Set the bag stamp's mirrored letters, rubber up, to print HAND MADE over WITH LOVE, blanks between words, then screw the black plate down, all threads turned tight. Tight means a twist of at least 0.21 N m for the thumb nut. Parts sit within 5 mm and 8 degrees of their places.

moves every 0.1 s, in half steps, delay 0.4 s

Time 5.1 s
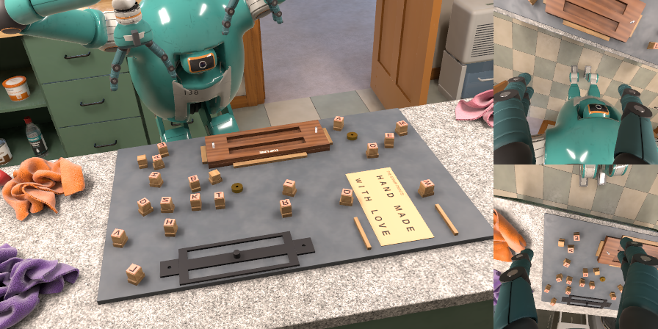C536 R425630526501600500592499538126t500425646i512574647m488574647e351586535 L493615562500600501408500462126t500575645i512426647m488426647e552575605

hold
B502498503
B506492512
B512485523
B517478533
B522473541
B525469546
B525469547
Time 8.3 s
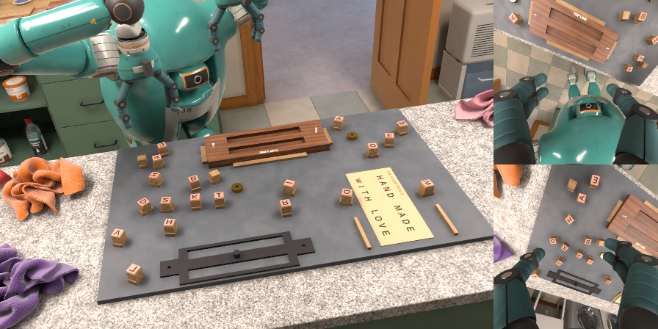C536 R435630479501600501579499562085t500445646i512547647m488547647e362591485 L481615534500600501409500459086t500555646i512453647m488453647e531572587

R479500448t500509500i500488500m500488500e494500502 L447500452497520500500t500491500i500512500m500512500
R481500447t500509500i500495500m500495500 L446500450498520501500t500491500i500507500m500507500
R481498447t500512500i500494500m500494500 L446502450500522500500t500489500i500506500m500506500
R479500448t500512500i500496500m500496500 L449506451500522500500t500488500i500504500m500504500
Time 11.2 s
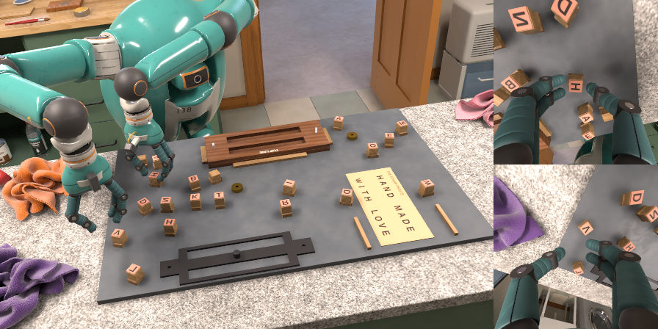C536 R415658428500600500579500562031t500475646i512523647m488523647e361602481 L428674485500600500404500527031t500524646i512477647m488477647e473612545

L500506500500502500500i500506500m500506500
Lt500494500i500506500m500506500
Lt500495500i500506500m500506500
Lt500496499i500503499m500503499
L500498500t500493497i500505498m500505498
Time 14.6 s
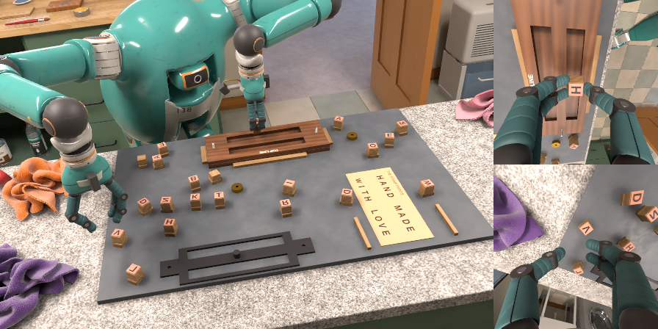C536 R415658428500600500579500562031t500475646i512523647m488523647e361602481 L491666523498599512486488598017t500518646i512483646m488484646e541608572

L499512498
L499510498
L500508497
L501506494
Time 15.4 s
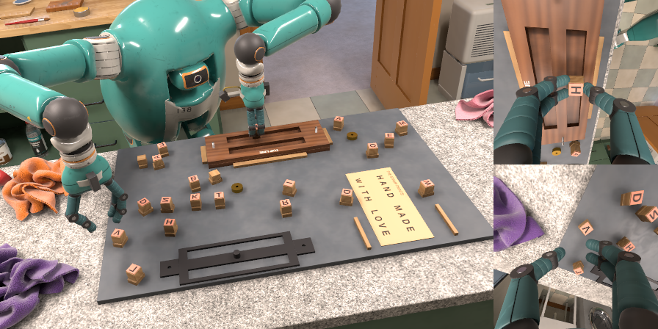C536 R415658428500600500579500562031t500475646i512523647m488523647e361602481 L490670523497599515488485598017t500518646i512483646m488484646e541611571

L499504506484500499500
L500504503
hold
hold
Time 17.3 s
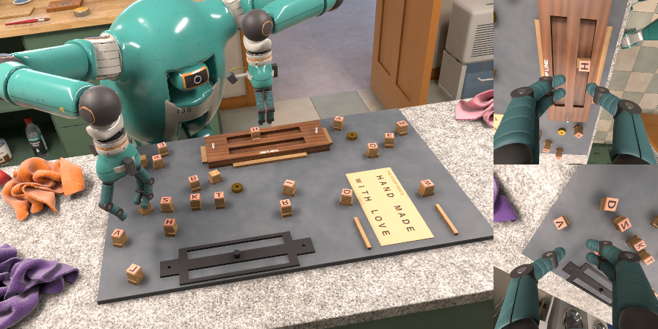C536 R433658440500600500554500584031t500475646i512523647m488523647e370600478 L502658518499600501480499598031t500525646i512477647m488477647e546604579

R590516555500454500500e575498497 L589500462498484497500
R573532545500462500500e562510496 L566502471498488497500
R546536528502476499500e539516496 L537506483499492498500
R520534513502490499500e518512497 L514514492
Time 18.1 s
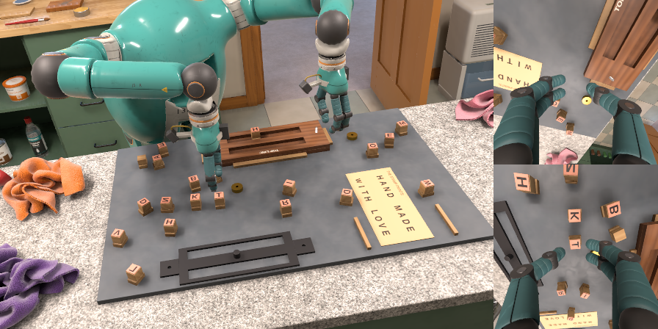C536 R469665462499600500494500600031t500475646i512523647m488523647e395602475 L538658502500600500458500591031t500525646i512477647m488476647e544608576

R499502498
R499514496499498498500
R500528493
R499534496
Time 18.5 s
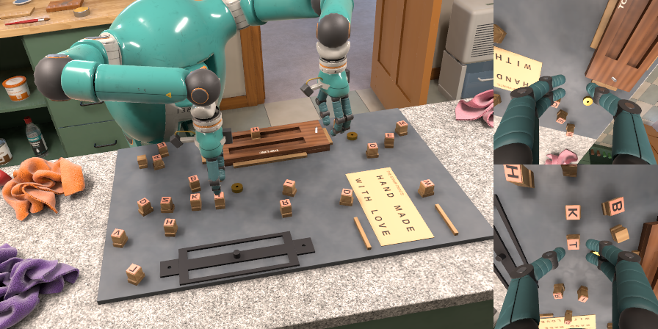C536 R469667463500600500493500600031t500475646i512523647m488523647e395602475 L538659502500600500458500591031t500525646i512477647m488476647e545608576

R500532497
R500520500
hold
hold
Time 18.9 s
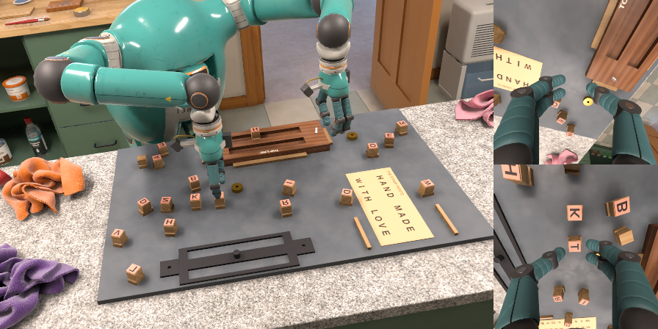C536 R469670462500600500493500600031t500475646i512523647m488523647e395604474 L538659502500600500458500591031t500525646i512477647m488476647e545608576

hold
R502506499t500505500i500495500m500495500
R503508500
R501506502t500505500i500494500m500494500
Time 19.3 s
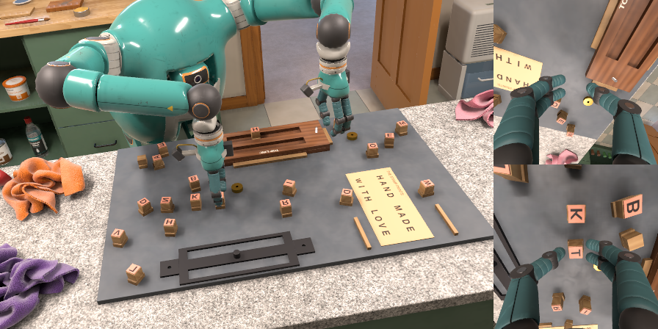C536 R469674462500600500492500600031t500475646i512523647m488523647e395605474 L538659502500600500458500591031t500525646i512477647m488476647e545608576

R500502500t500505500i500494500m500494500
Rt500502499i500498499m500498499
R499498498t500506498i500496498m500496498
R500486500t500509496i500494497m500494497
R501468502500502500500t500510497i500493498m500493498
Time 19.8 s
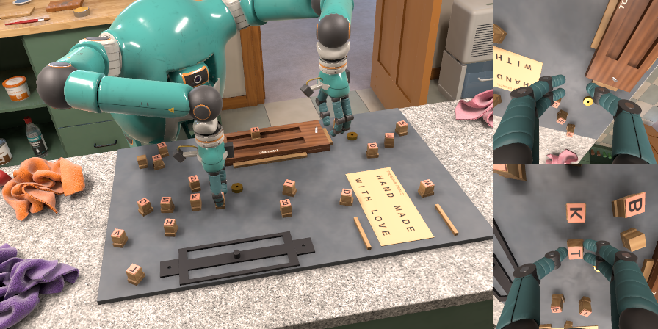C536 R470675462500600500492500600021t500480646i512518647m488518647e396606474 L538659502500600500458500591031t500525646i512477647m488476647e545608576

R503442508500510500500
R503428518501524502500t500509497e506464511
R506444535501550502500e507462512
R511472552502576503500e506472511
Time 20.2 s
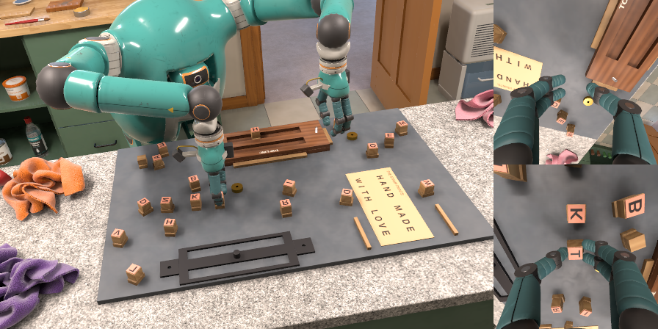C536 R469674461500600500492500600018t500482645i512517646m488517646e396606474 L538659502500600500458500591031t500525646i512477647m488476647e545608576

R512492560504588502500e509480508
R512498563504594502500e512480509
R512500563502596503500e514480509
R513500565504596505500e517480510
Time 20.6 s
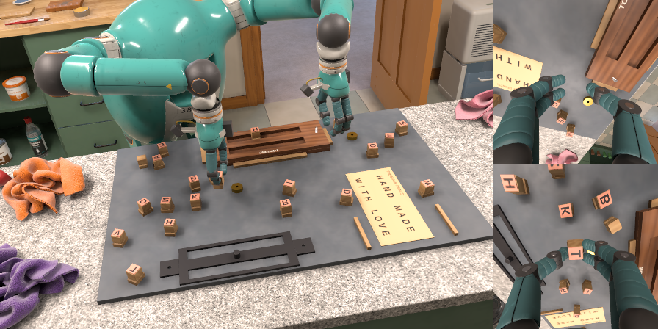C536 R470662466500600500513500599018t500482645i512517646m488517646e396599476 L538659502500600500458500591031t500525646i512477647m488476647e545608576

R514500566504596505500e518480511
R513500565504596505500e520478513
R512502563502598506500e521476515
R512498563502598506500e523472518
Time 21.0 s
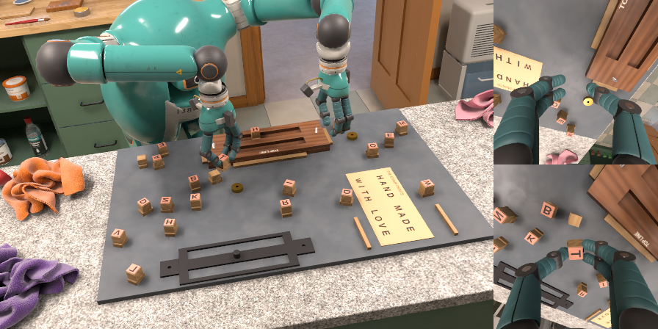C536 R473660479499600503572499569018t500482645i512517646m488517646e398595478 L538659502500600500458500591031t500525646i512477647m488476647e545608576

R513502565502596506500e526476518
R515500564503596508500e525472521
R513500565503596508500e528470524
R513500565502596509500e529468529
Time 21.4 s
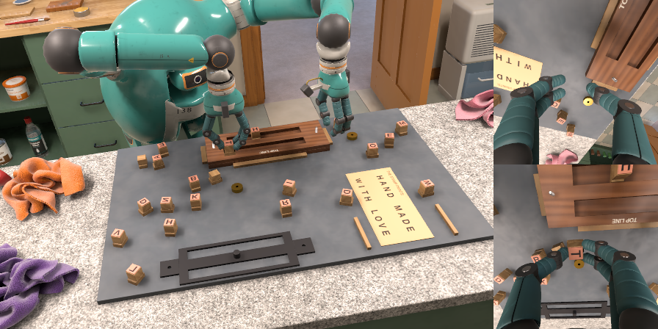C536 R476660495499600506600502495018t500482645i512517646m488517646e404588482 L538659502500600500458500591031t500525646i512477647m488476647e545608576

R512500563503594510500e530468530
R511500559503590510500e528470531
R510504547500572507500e525476527
R505514531501548504500e520488517
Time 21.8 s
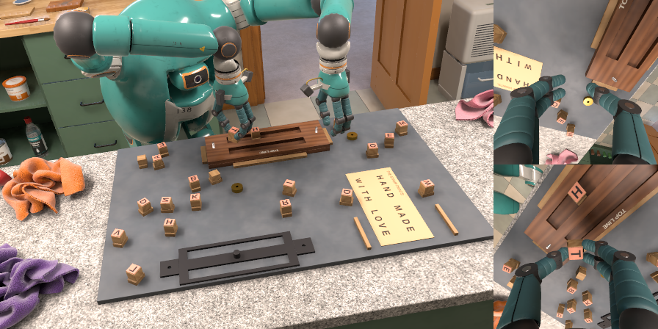C536 R479660507499600509578507438018t500482645i512517646m488517646e409583486 L538659502500600500458500591031t500525646i512477647m488476647e544608576

R504520515501526502500
R501526504
R500518500
R500506500
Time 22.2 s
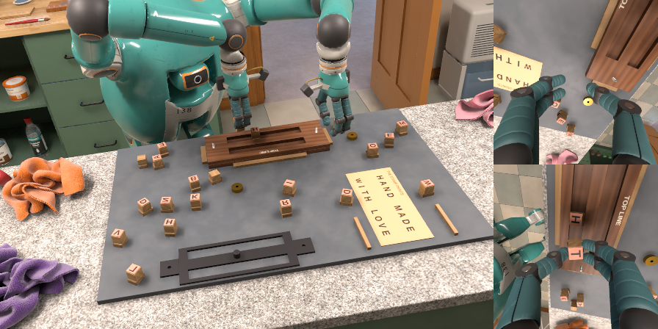C536 R481661520498599511526511404018t500482645i512517646m488517646e415577492 L538659502500600500458500591031t500525646i512477647m488477647e545608576

hold
R500500500
hold
R504504499
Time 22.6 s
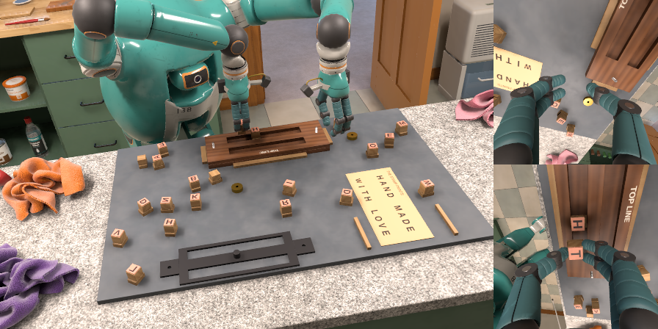C536 R482665522498599512514512402018t500482645i512517646m488517646e417578493 L538659502500600500458500591031t500525646i512477647m488476647e544608576

R506506498
R507508500
R509508498
R508510497
R506508498
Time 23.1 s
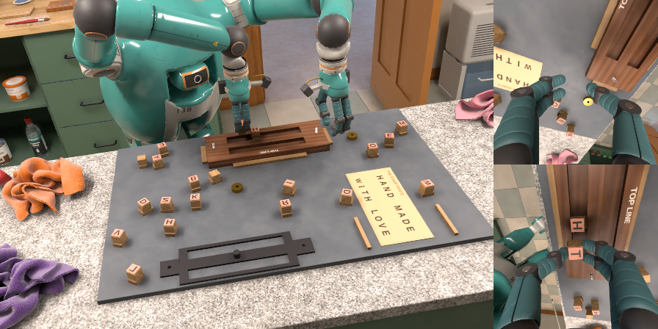C536 R483666522498599512514512402018t500482645i512517646m488517646e418578493 L538659502500600500458500591031t500525646i512477647m488476647e544608576

R507508500502502499500
R506508501
R502508499500500500500
R501508494
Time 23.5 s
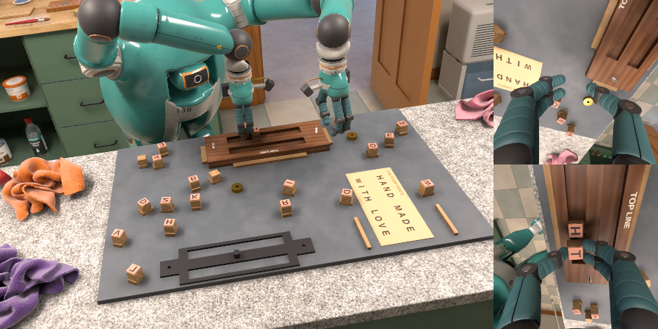C536 R484668521498599512514512402018t500482645i512517646m488517646e420579492 L538659502500600500458500591031t500525646i512477647m488476647e544608576

R501506492
R502506496494500499500
R501506502486500498500
R501508504482500496500
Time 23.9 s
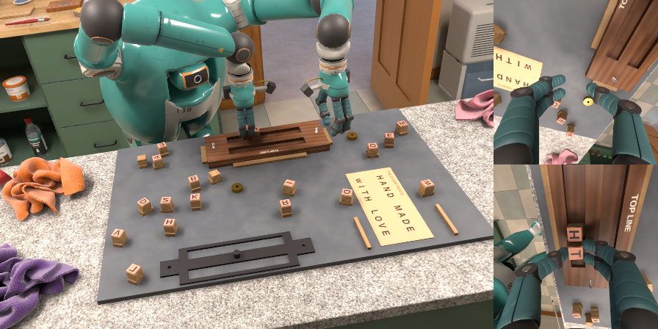C536 R485670521498599512514512402018t500482645i512517646m488517646e421581492 L538659502500600500458500591031t500525646i512477647m488476647e544608576

R500508507483500497500
R502506506486500498500
R505504504
R504502502
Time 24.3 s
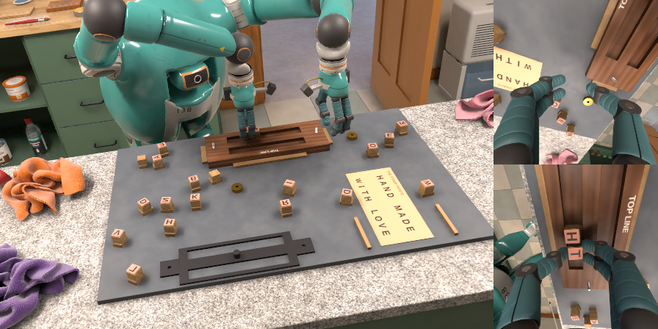C536 R485671521499600506514506401018t500482645i512517646m488516646e422580493 L538659502500600500458500591031t500525646i512477647m488476647e544608576

hold
hold
Rt500504499i500497499m500497499
Rt500499500i500499500m500499500
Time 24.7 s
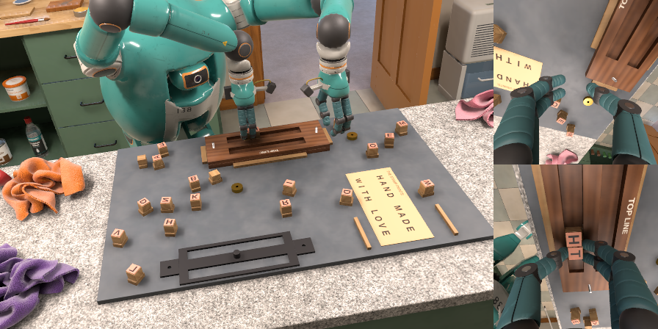C536 R486672522501600498514498401018t500482645i512517646m488517646e425577497 L538659502500600500458500591031t500525646i512477647m488476647e544608576

Rt500498500i500502500m500501500 L500500500500498500500
R500498500500498500500t500497500i500503500m500503500
R500484500t500497500i500504500m500504500e495490506
R498470497500502500500t500496500i500505500m500505500e486486505 L500500500500502500500
R490464480500506500500m500504500e471500484
R479468458500508500500e456510468
R464482427501512502500e440510462
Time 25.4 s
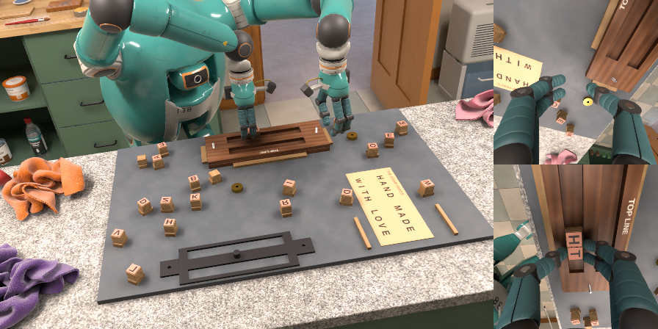C536 R486672522501600498515498401022t500480645i512518647m488518647e425577497 L538659502500600500457500590031t500525646i512477647m488476647e544608576

R453492406501514502500e427512462
R446500393500516500500e424516464 L489502498500494500500
R445502392500518500500e422518468 L474500495500484500500
R445500392500518500500e428518474 L443498487500464500500
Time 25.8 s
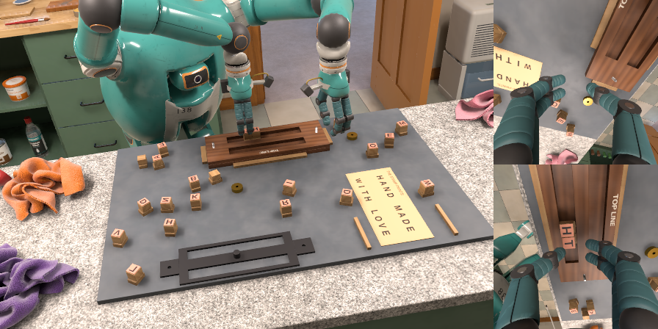C536 R484665518501600498511498401030t500476645i512523647m488523647e419576495 L538659502500600500458500591031t500525646i512477647m488477647e545608576

R445502392500518500500e435520479 L415502479500444500500
R445500389500518500500e440522482 L394500474500432500500
R443502390501518502500e446524485 L387502474500428500500e455484459
R446498390500518500500e456522488 L387498474498426501500e449480458
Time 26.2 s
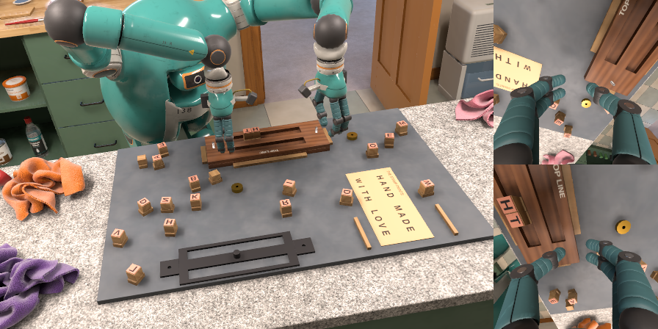C536 R471664493500600499498499400031t500476645i512523647m488523647e398580485 L534659501500600500450500586031t500525646i512477647m488476647e543608574

R446500390500518500500e464522489 L389498475498426501500
R446502390500518500500e473522490 L387502474498426501500
R446502390498518501500e481522491 L385502473498426501500
R445500392498518501500e493522490 L388500473498426501500
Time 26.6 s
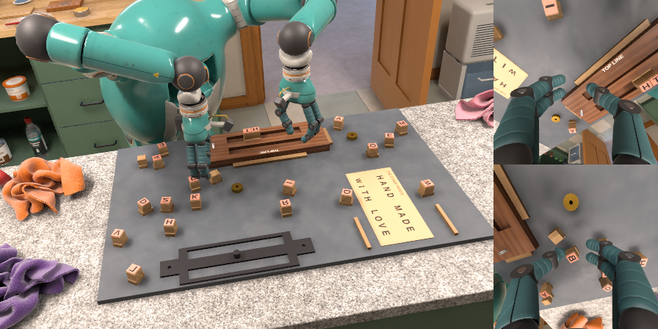C536 R459664469500600500484500401031t500476645i512523647m488523647e386585482 L511659496501600500414501552031t500525646i512477647m488476647e533604565

R445500392500518500500e502522489 L392502475498428501500
R446498390500518500500 L402520478498436501500
R447500392498518501500 L419538481500446500500
R452504401498516501500 L450542487501466502500
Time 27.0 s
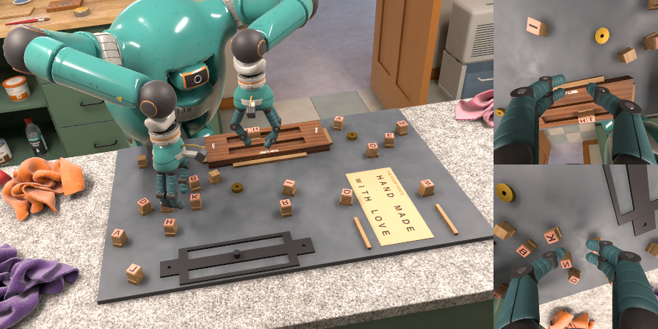C536 R448665448500600500472500404031t500476645i512523647m488523647e382589480 L489660491500600500400500506031t500525646i512477647m488476647e522603558

R460506415500512500500 L478534494498484501500
R476514448500508500500 L496518498
R491520477 L501506502500500500500
R497514492497502500500
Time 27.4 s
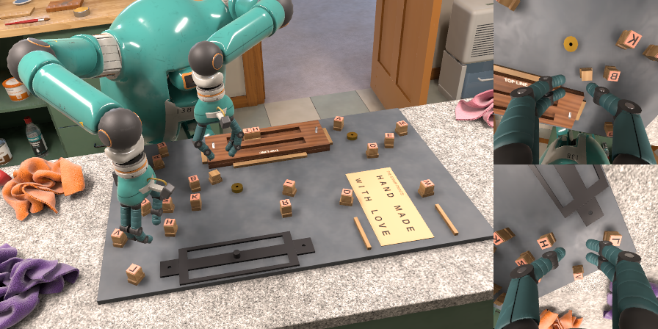C536 R435665421500600501458500409031t500476645i512523647m488523647e386597477 L467665486501600500410501457031t500525646i512477647m488477647e505605549

hold
hold
L500500500
hold
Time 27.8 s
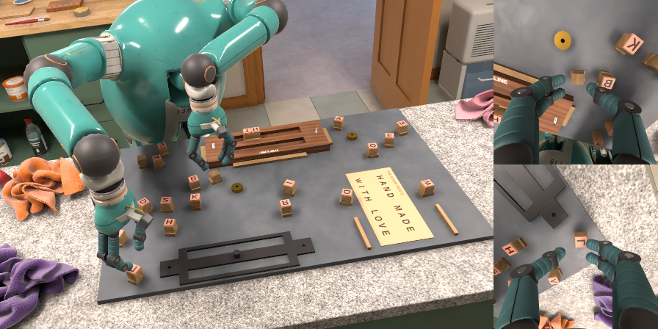C536 R430668412500600501454501411031t500476645i512523647m488523647e390602475 L466668486501600500412500453031t500525646i512477647m488477647e505606549

L499504498
L498508497
L499512496
L499512496
L499510496500502503500
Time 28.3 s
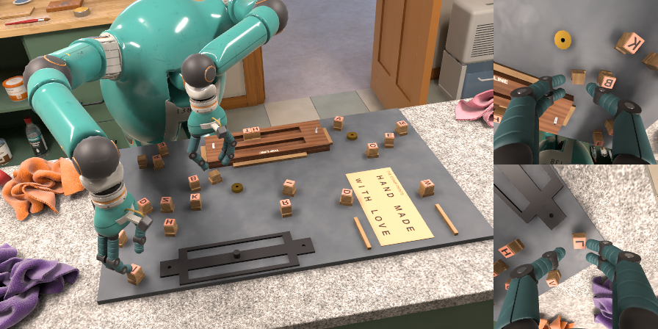C536 R430668412500600500454500411031t500476645i512523647m488523647e390602475 L465668486500600500412500453031t500525646i512477647m488477647e504606549

L498510497
L499510498500500500500
L500512500
L500512500
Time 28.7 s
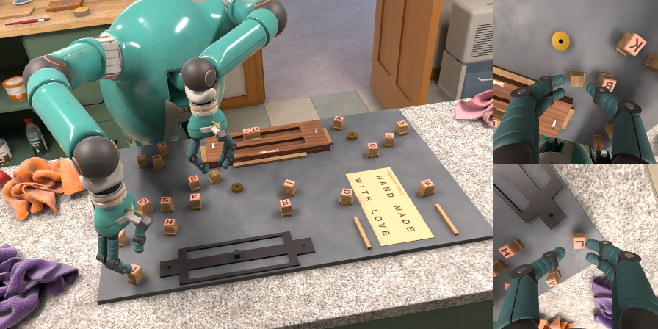C536 R430668412500600500454500411031t500476645i512523647m488523647e390602475 L465671485500600500411500454031t500525646i512477647m488477647e504608548

L500512500
L500508500
L500504500
hold
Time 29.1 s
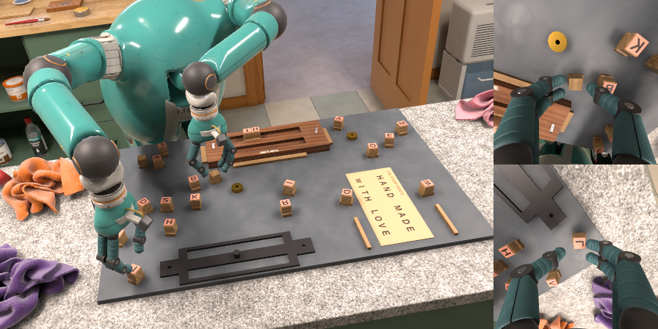C536 R430668412500600500454500411031t500476645i512523647m488523647e390602475 L465673485500600500411500454031t500525646i512477647m488477647e504609548

hold
L502502499t500495500i500504500m500504500
L502504499i500505500m500505500
L502504499t500495500i500505500m500505500
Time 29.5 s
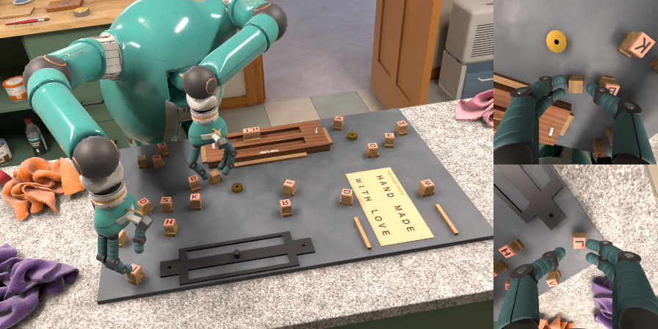C536 R430668412500600500454500411031t500476645i512523647m488523647e390602475 L465675485500600500411500454031t500525646i512477647m488477647e504610548

Lt500495500i500505500m500505500
Lt500498500i500502500m500502500
L500498500t500496499i500503499m500503499
L500486500t500493497i500505498m500505498
L501468502500498500500t500490496i500507497m500507497
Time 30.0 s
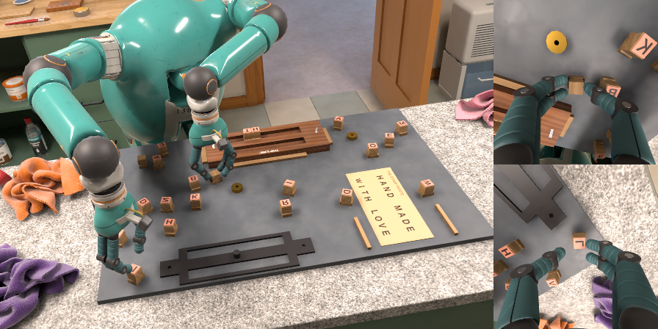C536 R430668412500600500454500411031t500476645i512523647m488523647e390602475 L465675484500600500411500454021t500520646i512481647m488481647e504610548

L508444511500490500500
L520432527498476501500i500508498m500507498
R500500500 L543446555496452501500t500491497
L565474581494430502500e602446567
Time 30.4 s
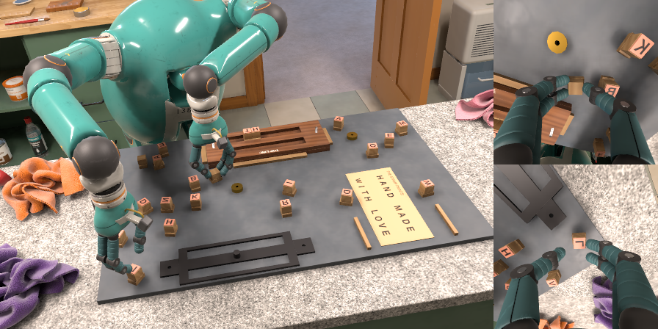C536 R430668412500600500454500411031t500476645i512523647m488523647e390602475 L465673484500600500411500454018t500518645i512483646m488483646e504610548

L577492597492418503500
L582500604492412503500
L582502604492410506500
L575502598493414508500
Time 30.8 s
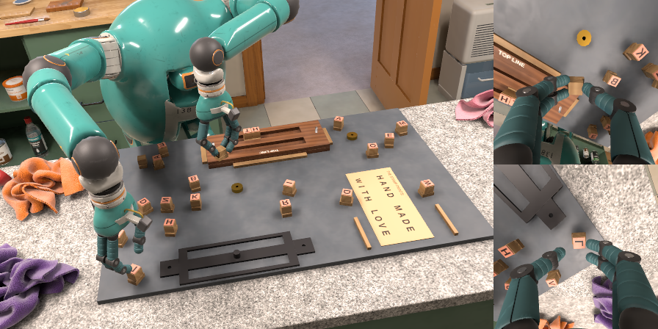C536 R430668412500600500454500411031t500476645i512523647m488523647e390602475 L472662493500600497426498433017t500517645i512483647m488483646e512601553

L561512579495430506500
L543524558496450505500
L523532531498474501500e519500529
L510530510500490500500
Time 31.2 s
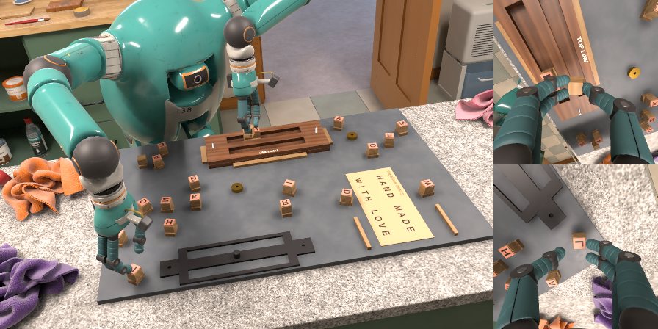C536 R430668412500600500454500411031t500476645i512523647m488523647e390602475 L491661517501599490490490401017t500517645i512483647m488483646e539591579

L502518499
hold
hold
hold
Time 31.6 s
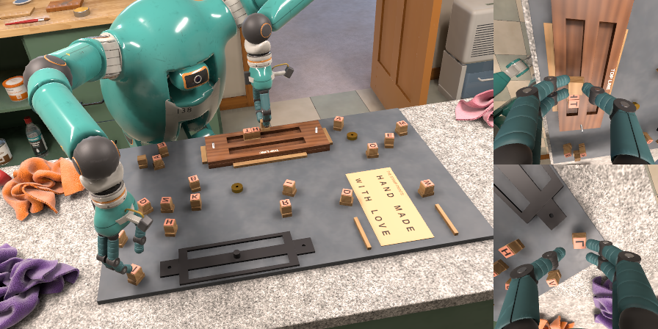C536 R430668412500600500454500411031t500476645i512523647m488523647e390602475 L497666525501599488514488402017t500517645i512483647m488483646e544590587

R499502498 L498502501502502499500
R500504497 L497506502502506496500
R501506494 L496510501501508494500
R502508493 L497510500502506496500
R501508492 L500510500
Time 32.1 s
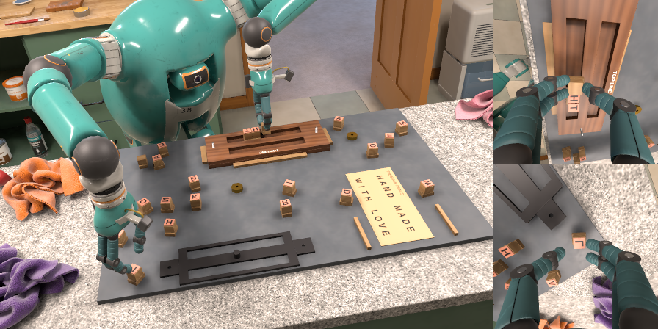C536 R430668412500600500454500411031t500476645i512523647m488523647e390602475 L497668525502599488514488402017t500517645i512483647m488483646e544591586

R501508494 L500508503500502500500
R502510499 L499506508
R500510500 L499506506504500499500
R500510500 L500508500513500500500
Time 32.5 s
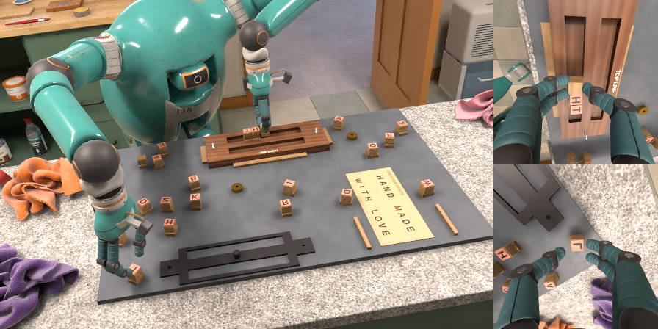C536 R430670410500600500454500411031t500476645i512523647m488523647e392604474 L497670525504599490509489401017t500517645i512483647m488483646e543592584

R500510500 L499508496517500503500
R500508500 L497506492517500503500
R500508500 L494506492514500502500
R500508500 L494504495
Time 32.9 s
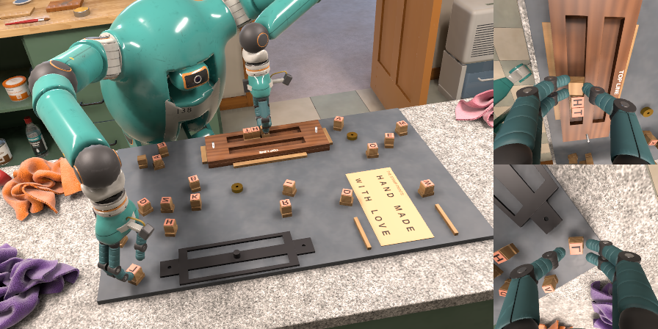C536 R430672410500600500454500411031t500476645i512523647m488523647e392605474 L497671526504600493508493401017t500518645i512484647m488484646e543593583

R500508500 L496504498
hold
hold
hold
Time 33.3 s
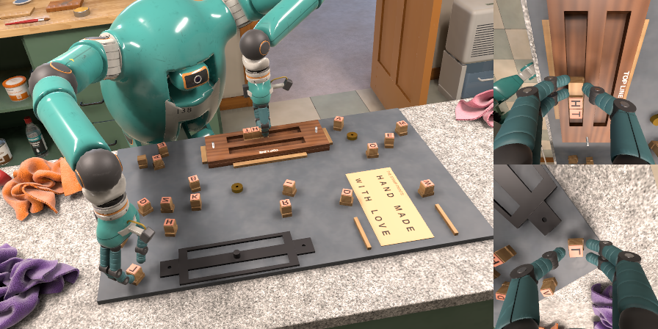C536 R430673410500600500454500411031t500476645i512523647m488523647e392606474 L496672525502600503509502400017t500518645i512484647m488484646e541594579

L500500500
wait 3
R500504500498498501500t500505500i500495500m500495500 Lt500493498i500505498m500504499
R497506500 Lt500498500i500502500m500501500
R497506500t500505500i500495500m500495500 Lt500501500i500499500m500499500
Rt500505500i500495500m500495500 Lt500502500i500498500m500498500
Rt500502499i500498499m500498499 Lt500503500i500496500m500497500
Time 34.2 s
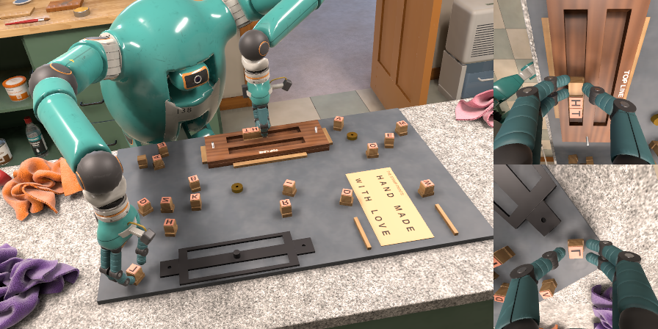C536 R430674410500600500454500411031t500476645i512523647m488523647e392606474 L496672525502600503508502400017t500518645i512484647m488484646e541594578

R502496499t500505498i500496498m500496498 L500498500t500504500i500495500m500495500
R500486500t500508497i500494498m500494498 L500488500t500504500i500495500
R502470503500498500500t500509497i500493498m500493498 L502470503
R507446512500488500500t500509497 L516446518t500502500m500498500
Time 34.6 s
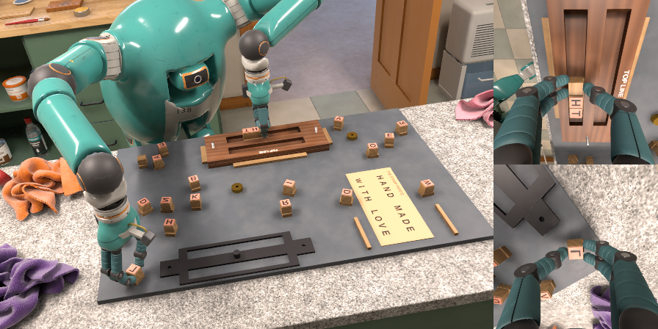C536 R430675410500600500454499411020t500481646i512518647m488518647e391606474 L496672525502600502509502400021t500520646i512482647m488482646e541594578

R517430527500476500500m500493498 L533430538501500502500
R535446554498450501500 L558444562500500503500
R551476579498426501500e469462515 L575474581
R560494595498414501500e474466515 L584492590498500501500
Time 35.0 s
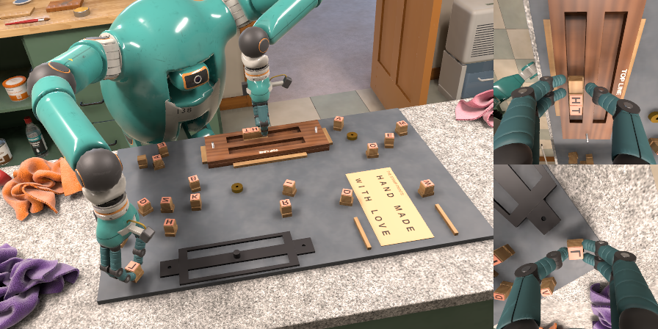C536 R430671410499600500456499410018t500482645i512517646m488517646e391603474 L496668525502600502508502400030t500524646i512477647m488478646e542592581

R564498600498408501500e484474512 L586498593
R561500599498408501500e493482508 L586500593
R562500601498406501500e504486505 L584500590500500503500
R564500600498406501500e514488505 L569502576
